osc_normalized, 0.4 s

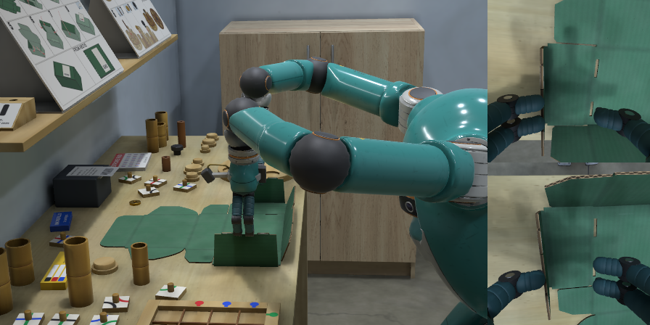R 488 -155 67, 0 7 -100, 0 100 7, 45, tips 0 -31 129, 12 31 131, -12 31 130. L 492 142 68, 1 -8 -100, -1 -100 8, 47, tips 0 33 129, 12 -31 130, -12 -31 130. Base. Camera 367 1558 635, 8 -95 -29, -100 -8 -3

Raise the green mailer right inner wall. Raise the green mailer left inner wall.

[0.015, 0.009, 0.024, 0.000, 0.000, 0.000, 0.23, 0.000, 0.000, 0.000, 0.000, 0.000, 0.000, 0.000, 0.000, 0.000, 0.015, -0.004, 0.024, -0.006, 0.000, 0.000, 0.19, 0.000, 0.000, 0.000, 0.000, 0.000, 0.000, 0.000, -0.007, 0.003, 0.000, 0.000, 0.000]
